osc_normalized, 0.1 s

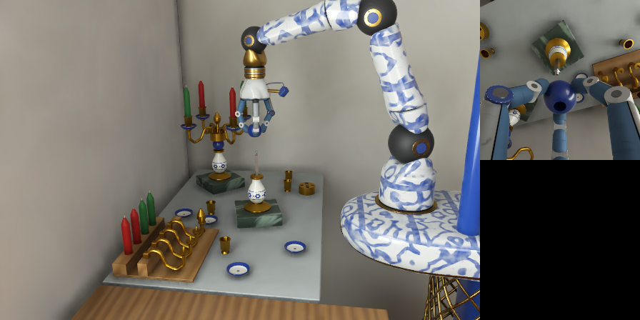R 481 -58 1086, 1 1 -100, 74 67 1, 34, tips 0 -24 146, 21 12 146, -24 13 146. Base. Camera 258 1178 1395, 21 -93 -30, -98 -21 -3

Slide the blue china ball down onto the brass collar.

[-0.005, -0.007, -0.041, -0.007, -0.004, 0.000, 0.72, 0.000, 0.000, 0.000, 0.000, 0.000, 0.000, 0.000, 0.000, 0.000, 0.000, 0.000, 0.000]
